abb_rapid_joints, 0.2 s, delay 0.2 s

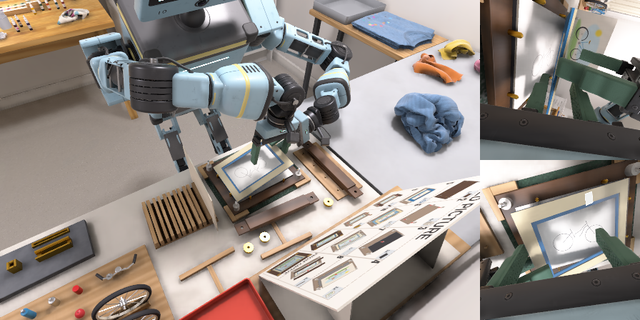R joints 142 -4 -109 84 111 -82 82, 463 55 90, 0 -15 -99, -1 -99 15, 101. L joints 78 59 -62 118 131 -39 20, 431 94 76, 0 -96 -27, 1 -27 96, 32. Torso joints 340. Base. Camera 903 -303 706, -57 33 -75, 52 86 -1
T_ROB_R: MoveAbsJ [141.6,-3.5,-108.8,84.2,111.5,-82.0,81.6], vmax, fine, tool0;
T_ROB_R: g_MoveTo 101.0;
T_ROB_L: MoveAbsJ [77.6,59.1,-62.0,117.8,131.2,-39.2,20.0], vmax, fine, tool0;
T_ROB_L: g_MoveTo 32.1;
Set_torso [340.3];
Set_base [0.0,0.0,0.0];

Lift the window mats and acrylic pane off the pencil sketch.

T_ROB_R: MoveAbsJ [141.7,-3.5,-109.0,84.2,111.5,-82.5,81.5], vmax, fine, tool0;
T_ROB_R: g_MoveTo 100.2;
T_ROB_L: MoveAbsJ [78.1,58.8,-62.8,117.9,130.8,-38.5,20.5], vmax, fine, tool0;
Set_base [0.0,-0.1,0.0];
